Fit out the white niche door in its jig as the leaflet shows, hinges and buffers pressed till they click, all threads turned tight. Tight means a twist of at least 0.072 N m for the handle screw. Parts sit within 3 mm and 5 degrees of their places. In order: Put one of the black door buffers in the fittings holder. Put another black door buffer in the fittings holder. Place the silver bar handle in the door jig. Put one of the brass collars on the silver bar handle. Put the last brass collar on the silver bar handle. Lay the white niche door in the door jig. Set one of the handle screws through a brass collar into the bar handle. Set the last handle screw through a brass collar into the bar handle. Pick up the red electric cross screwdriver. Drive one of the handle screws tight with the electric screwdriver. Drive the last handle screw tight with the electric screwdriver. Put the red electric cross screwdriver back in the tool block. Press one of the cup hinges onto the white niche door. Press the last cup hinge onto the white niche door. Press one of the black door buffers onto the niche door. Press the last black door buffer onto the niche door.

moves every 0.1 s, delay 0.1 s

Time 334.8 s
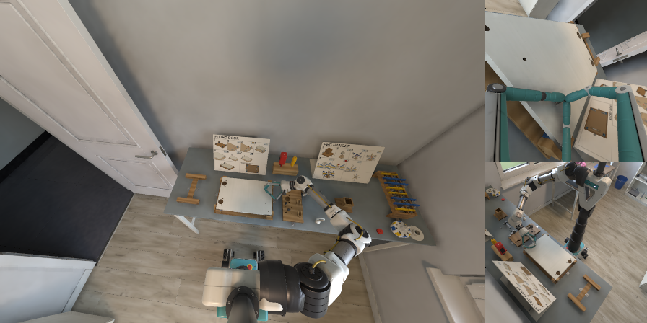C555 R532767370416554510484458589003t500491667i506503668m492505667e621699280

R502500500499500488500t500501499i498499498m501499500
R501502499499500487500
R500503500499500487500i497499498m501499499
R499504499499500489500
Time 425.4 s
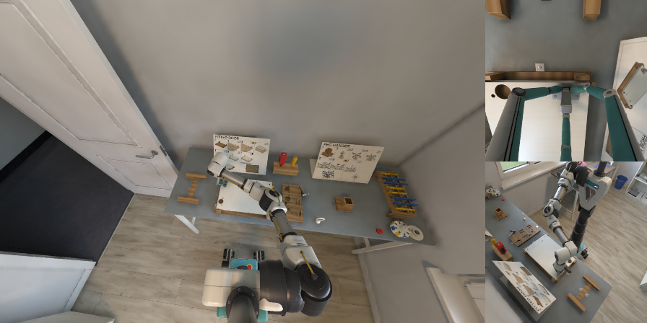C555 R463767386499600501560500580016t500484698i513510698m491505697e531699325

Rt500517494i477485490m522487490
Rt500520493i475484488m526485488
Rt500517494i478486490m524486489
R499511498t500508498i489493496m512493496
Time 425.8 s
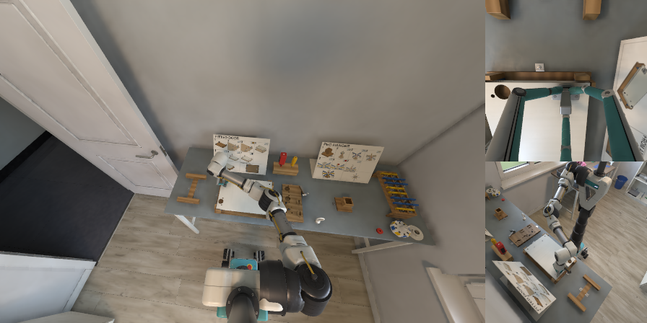C555 R463767386499600500560500580010t500487696i509507696m492505696e530699324

R499506498t500499501i500500501m500500501
R499500498t500498501i502501501m499501501
R499495498t500497501m498501501
R499484498
R499470498i501500500
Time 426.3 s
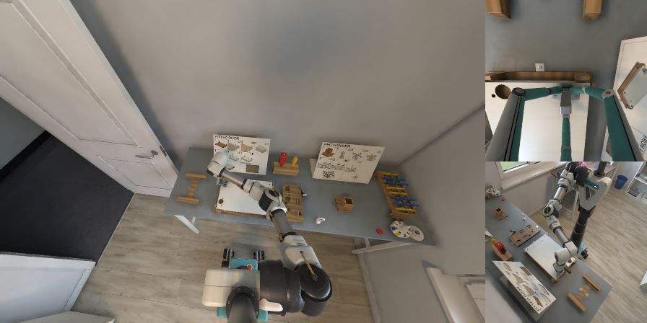C555 R463767384500600500560501580015t500484697i510508697m490506697e532698323

R499455499
R500445498t500500499e504477511
R511450498501496500500i499498499m502499499
R531465497503488501500
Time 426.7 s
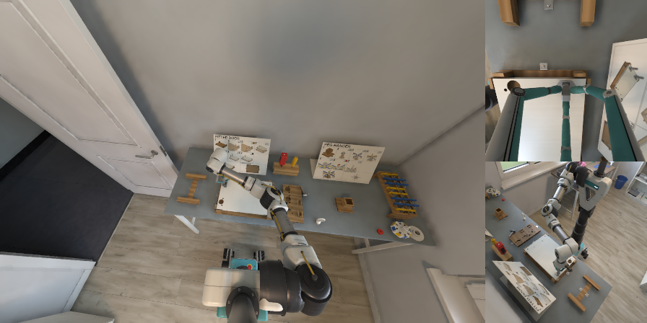C555 R464753384499600500560500580017t500483697i512509697m488506697e535693325

R552485496505480502500t500500501i502500500m499501500
R567499495506474504500t500498502i505502502m494503502
R574505495507472504500t500497502i506503502m493504502
R577507494507471504500t500497502i505502502m495503502e587511480
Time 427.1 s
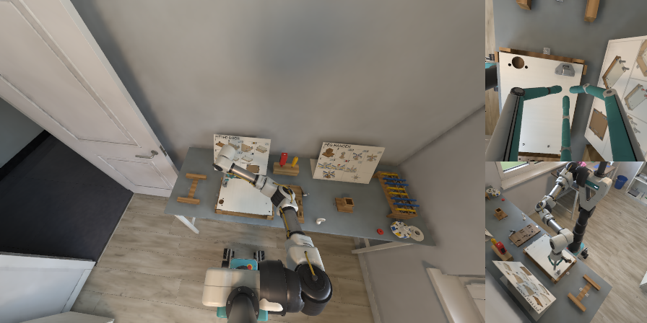C555 R481747383496600506540496591021t500482698i514509698m486508698e559697324

R577507494508470504500t500498501m497502501e585507475
R576508494508470503500t500498501e583502470
R576509495508470503500
R575509495509470502500
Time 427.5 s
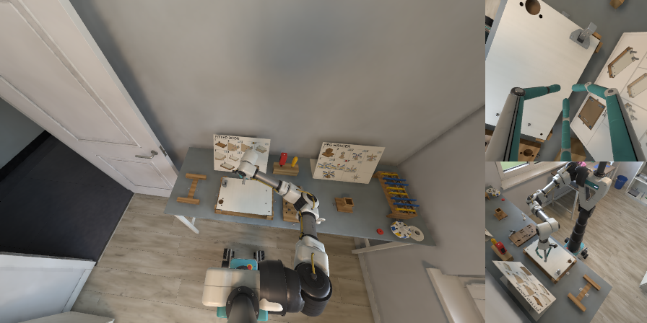C555 R505750382488598513508488599029t500479699i518510699m482510699e586699314

R576508495510471501500
R576508495511471500500
R576507495512471500500
R576508495512471500500
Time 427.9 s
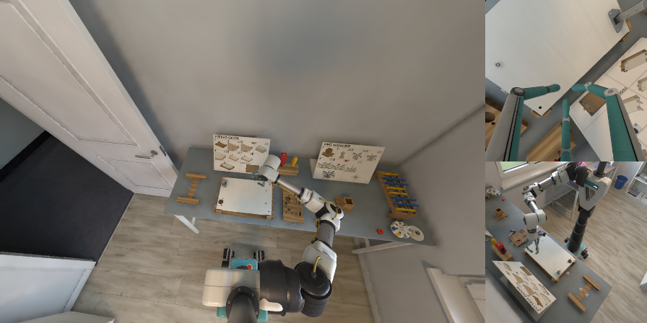C555 R530753381481596519475477594029t500479700i518510699m482510699e608697299

R576508495513471500500
R576508495513471499500
R576508495514472499500e542477450
R576508495514472498500
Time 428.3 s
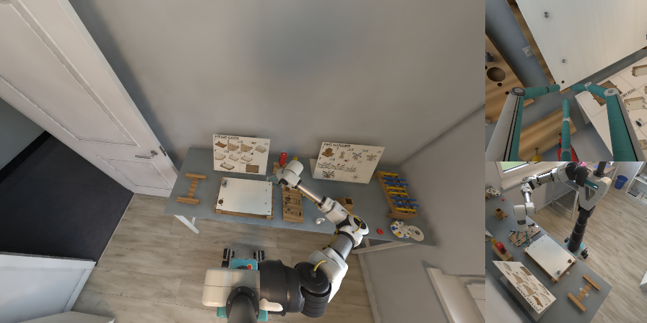C555 R555756381474593525446464576029t500479700i518510699m482510699e624692282

R576507495515473497500
R576507495516473497500
R575508495516473497500
R575508495516474497500
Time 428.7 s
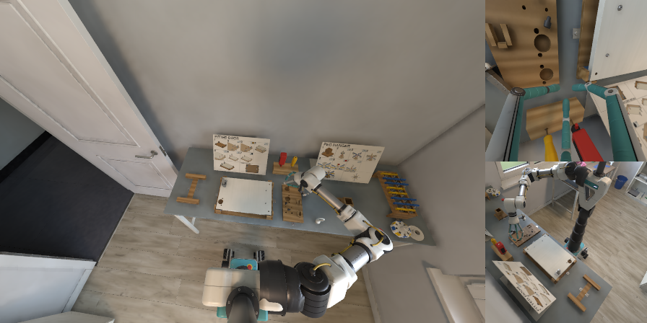C555 R580759380467589531425455549029t500479700i518510699m482510699e633684268

R569507496515476497500
R559507497514479497500
R543508498511484497500
R526511498
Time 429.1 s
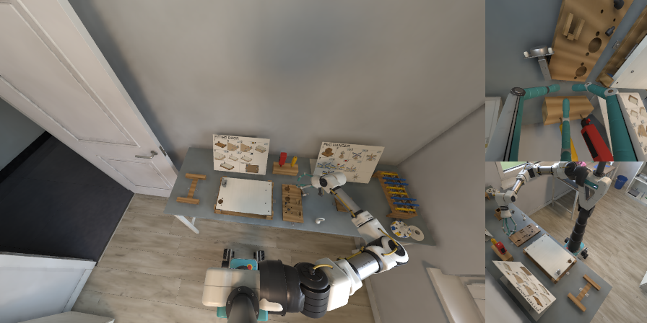C555 R602762379460584536415451519029t500479700i518510699m482510699e635681262

R512509498503495498500
R503506498501498499500
hold
hold
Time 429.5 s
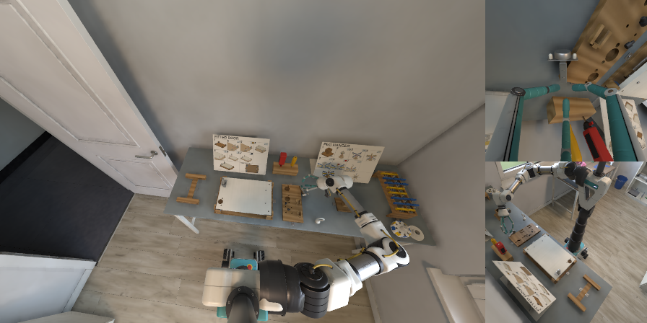C555 R606765379459583537413452512029t500479700i518510699m482510699e635682262

hold
R498506499501500500500
R497514500
R495522501502500500500
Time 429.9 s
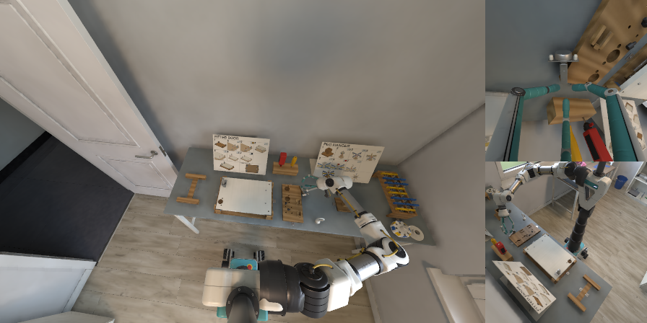C555 R606767379459583538413452511029t500479700i518510699m482510699e635683262

R493523504e494511509
R492519504
R493512504
R495506502
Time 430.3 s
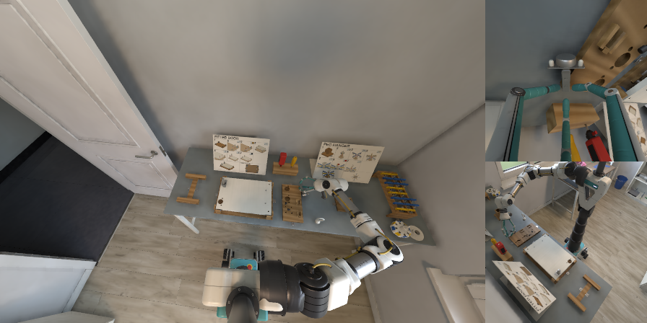C555 R604774380459583539413452511029t500479700i518510699m482510699e633686264

hold
hold
hold
Rt500505500i497498500m504498500
hold
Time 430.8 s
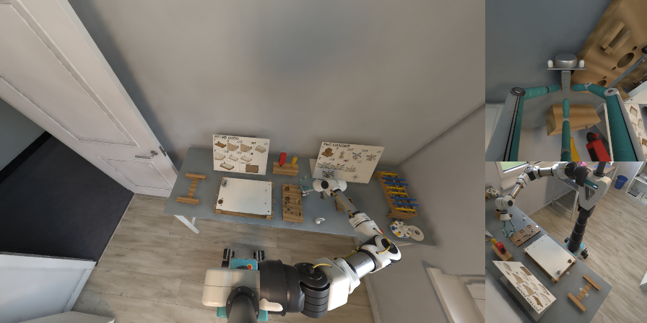C555 R604775381459583539413452511027t500480700i517510699m483510699e633686264

Rt500505500i497498500
Rt500503500i497498500m503498500
Rt500503499m503498499
Rt500505498i495497498m505497498
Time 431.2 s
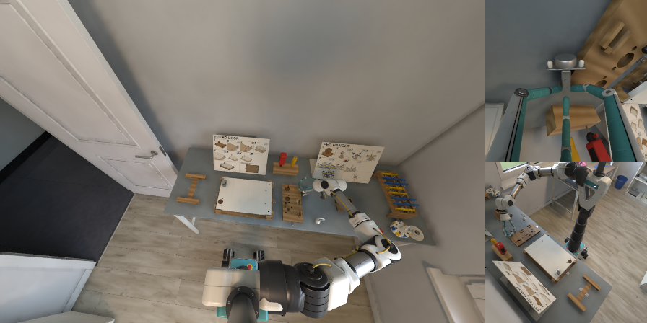C555 R604775381459583539413452511018t500485700i514508699m487507699e633686264

Rt500505498i494497498
Rt500504499i495496498m503498499
hold
hold
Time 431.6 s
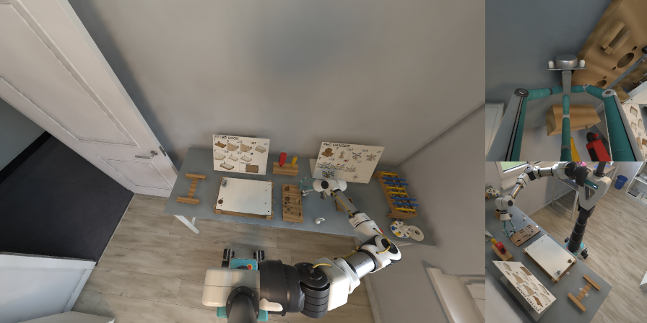C555 R604775381459583539413452511013t500486699i513509699m492505697e633686264

R498497498498498498500
R497494498496497496500
R496490497493495493500
R496487497491494489500
R498485495487494484500
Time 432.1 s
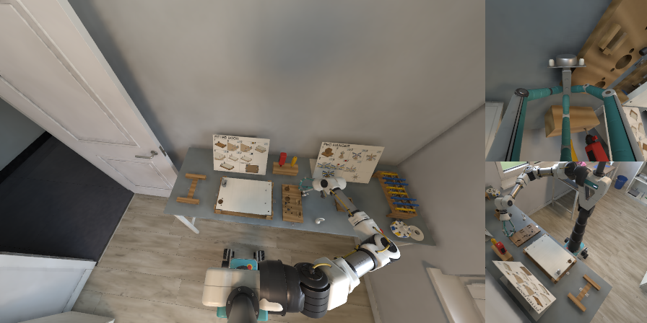C555 R604774380462586533410457510013t500486699i513509699m492505697e632686267

R501483495485496480500
R503482495484499478500
R504484494484501478500
R505486492485503480500
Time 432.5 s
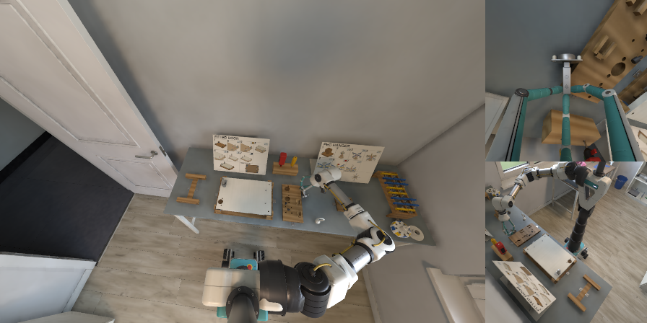C555 R606770377480597516403479511013t500486699i513509699m492505697e629685276

R504488492487504484500i496494498
R503491493490504489500
R502494495493503493500
hold
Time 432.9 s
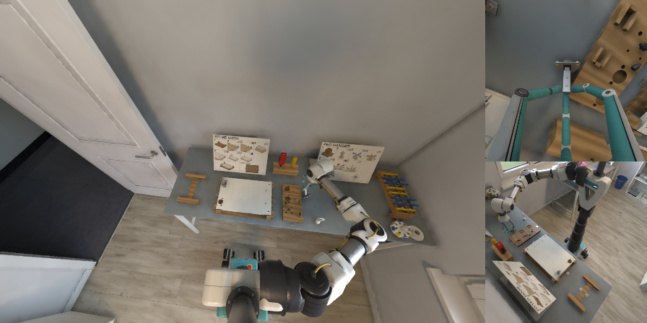C555 R609767374498600502401497517013t500486699i513508699m492505697e626685282

hold
R499498498
hold
hold
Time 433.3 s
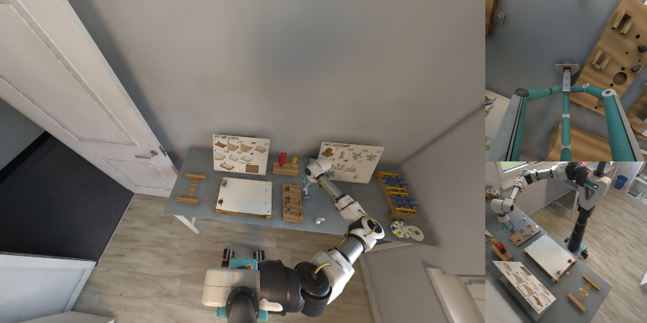C555 R609766373500600500402500518013t500486699i513508699m492505697e626685283

R499497499t500506498i493492497m504498499
R499494499t500507498i492491497m505497499
R499487499i491491497
R498479499m504498499
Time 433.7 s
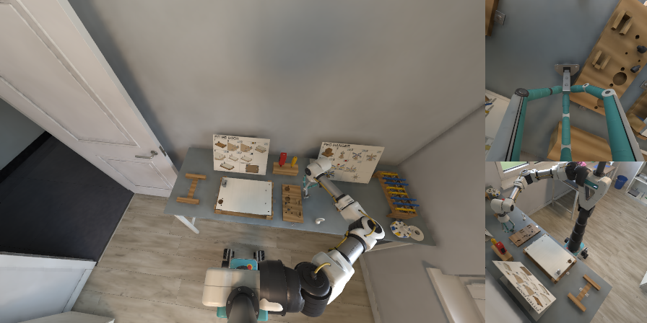C555 R609765373500600500402500518012t500486699i513508699m493504697e626684283

R498477499i493492497m501500500
R499479499t500506498
R499486499m501500499
Rt500507498i492491496m503498498
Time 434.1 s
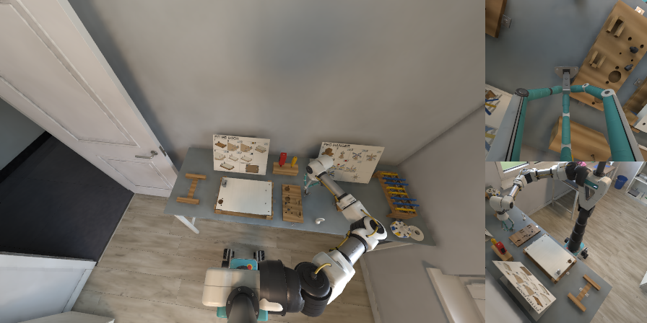C555 R609759374500600500402500518012t500486699i513508699m493504698e626682283

hold
hold
hold
R493497497503499499500
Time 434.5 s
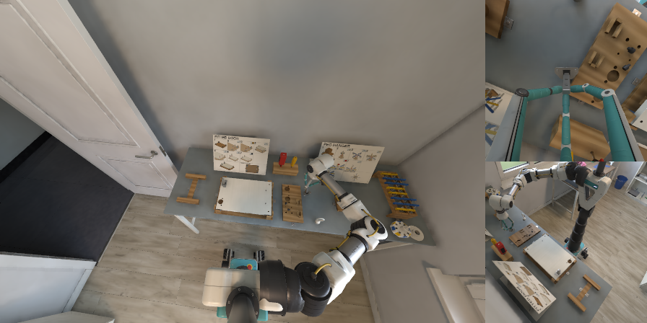C555 R609758374500600500402500518011t500486699i513508699m493504697e626682283

R486496496506498498500
R474493493511495496500
R461491491516492494500
R447488488523489492500
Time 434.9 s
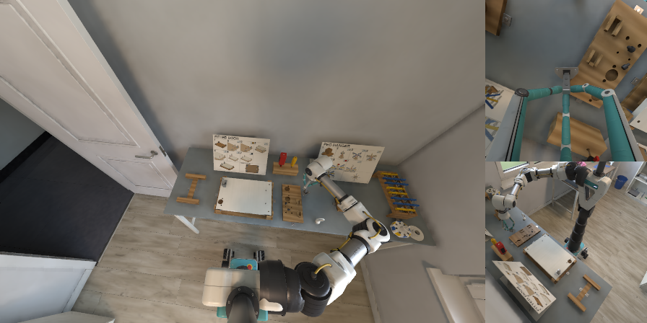C555 R606757373502600506401501516011t500486699i513508699m493503697e628682280

R435486486528487492500i492490496m503499499e513500470
R426484484530485492500
R421484484530484493500
R419485484526483494500
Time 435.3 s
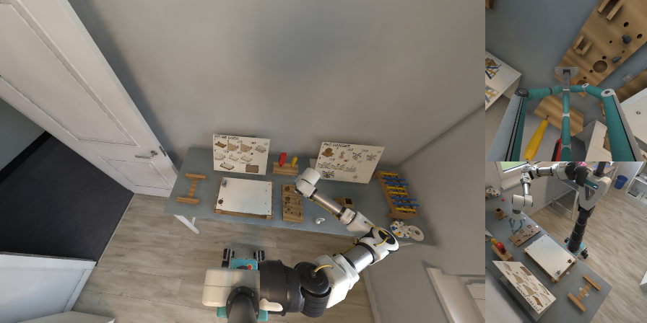C555 R584752371509592539400510501011t500486699i513507699m493504697e632684270

R420486486523483495500
R421486488518483497500
R421488488514483498500
R421488489510482499500
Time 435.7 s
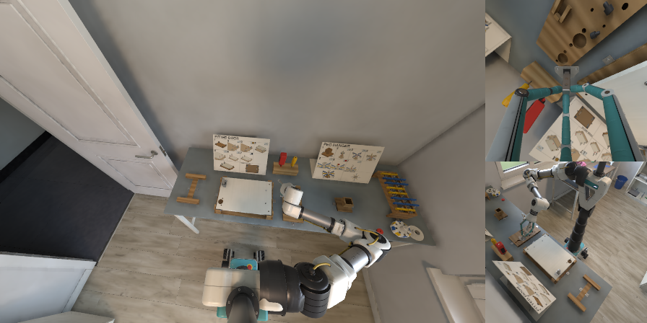C555 R558747369504579562402517485012t500486699i513507699m493504697e627694273

R421489490506482500500e476523526
R422491491502482500500e473518532
R422491492498482501500m502499500e470513537
R422492492494481501500
